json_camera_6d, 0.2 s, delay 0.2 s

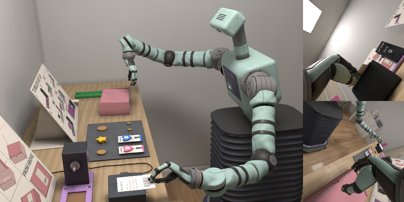R -106 -103 1805, -15 89 43, 36 46 -81, 49, tips 13 8 105, 18 70 105, 3 71 105. L 3 245 1070, -90 42 -12, 38 89 27, 0, tips 13 -35 104, 18 -43 106, 2 -41 103. Base. Camera 690, -3 -93 -36
{"right": {"position": [-0.106, -0.103, 1.805], "rotation": [0.919, -0.030, 0.393, 0.363, 0.456, -0.813], "gripper": 0.049, "thumb": [0.013, 0.008, 0.105], "index": [0.018, 0.070, 0.105], "middle": [0.003, 0.071, 0.105]}, "left": {"position": [0.003, 0.245, 1.070], "rotation": [-0.217, -0.194, 0.957, 0.378, 0.887, 0.266], "gripper": 0.000, "thumb": [0.013, -0.035, 0.104], "index": [0.018, -0.043, 0.106], "middle": [0.002, -0.041, 0.103]}, "base": [0.000, 0.000, 0.000]}

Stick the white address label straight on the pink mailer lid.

{"right": {"position": [-0.106, -0.103, 1.804], "rotation": [0.919, -0.030, 0.393, 0.362, 0.457, -0.812], "gripper": 0.050, "thumb": [0.013, 0.008, 0.105], "index": [0.018, 0.070, 0.105], "middle": [0.003, 0.071, 0.105]}, "left": {"position": [0.003, 0.230, 1.064], "rotation": [-0.217, -0.193, 0.957, 0.383, 0.885, 0.265], "gripper": 0.000, "thumb": [0.018, -0.068, 0.082], "index": [0.015, -0.015, 0.089], "middle": [0.005, -0.033, 0.098]}, "base": [0.000, 0.000, 0.000]}
